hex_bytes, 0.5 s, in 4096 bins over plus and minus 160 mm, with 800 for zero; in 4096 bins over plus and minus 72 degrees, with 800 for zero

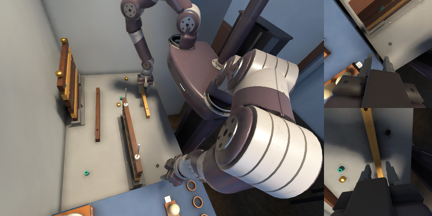R 13 727 733, 0 100 0, 97 0 25, 44. L 140 632 175, -21 97 11, 46 0 89, 35. Base. Camera 1522, 15 76 63, 98 -19 0

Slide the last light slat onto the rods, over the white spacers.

8038069CB800800800871800800800800800800A1C800800800
